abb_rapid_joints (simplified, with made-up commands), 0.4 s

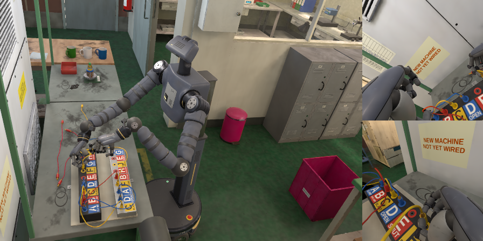R joints 49 -1 -43 52 62 -43 18, 652 134 90, -19 67 -71, 95 30 3, 2, tips 17 34 107, 18 58 109, 7 46 62, -10 44 55, -23 43 51. L joints 36 37 -23 118 21 -83 20, 597 253 254, 36 17 -92, -93 18 -33, 36, tips 15 -12 111, 15 -81 112, 6 -44 74, -10 -40 66, -21 -39 60. Torso joints 781. Base. Camera 873 1341 1237, -45 -70 -55, -88 45 14
T_ROB_R: MoveAbsJ [49.0,-1.4,-43.2,52.3,61.8,-43.3,18.3], v10, fine, tool0;
T_ROB_R: g_MoveTo 2.4;
T_ROB_R: Set_thumb [17.5,34.4,106.5];
T_ROB_R: Set_index [18.4,57.8,108.5];
T_ROB_R: Set_middle [6.6,45.7,62.0];
T_ROB_R: Set_ring [-10.1,43.7,55.1];
T_ROB_R: Set_little [-22.5,42.5,50.7];
T_ROB_L: MoveAbsJ [35.9,37.2,-22.7,118.3,20.8,-82.7,20.4], v10, fine, tool0;
T_ROB_L: g_MoveTo 35.7;
T_ROB_L: Set_thumb [14.9,-11.9,111.4];
T_ROB_L: Set_index [14.8,-81.5,111.9];
T_ROB_L: Set_middle [6.0,-43.8,74.4];
T_ROB_L: Set_ring [-9.9,-40.0,66.1];
T_ROB_L: Set_little [-21.4,-39.1,59.7];
Set_torso [780.9];
Set_base [0.0,0.0,0.0];

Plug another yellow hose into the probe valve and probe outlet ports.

T_ROB_R: MoveAbsJ [48.9,-1.5,-44.8,49.7,65.3,-40.7,15.3], v40, fine, tool0;
T_ROB_R: g_MoveTo 0.1;
T_ROB_R: Set_thumb [18.5,46.6,99.6];
T_ROB_R: Set_index [20.8,45.9,100.6];
T_ROB_R: Set_middle [6.7,45.8,61.9];
T_ROB_R: Set_ring [-10.3,43.9,55.6];
T_ROB_R: Set_little [-21.7,42.1,50.5];
T_ROB_L: MoveAbsJ [35.8,37.2,-22.7,118.3,20.7,-82.5,20.4], v10, fine, tool0;
T_ROB_L: g_MoveTo 35.9;
T_ROB_L: Set_thumb [14.3,-12.3,110.7];
T_ROB_L: Set_index [14.8,-81.3,111.8];
T_ROB_L: Set_middle [6.4,-43.9,73.9];
T_ROB_L: Set_ring [-10.0,-39.9,66.1];
T_ROB_L: Set_little [-21.2,-39.2,59.8];
Set_base [-0.1,0.0,0.0];
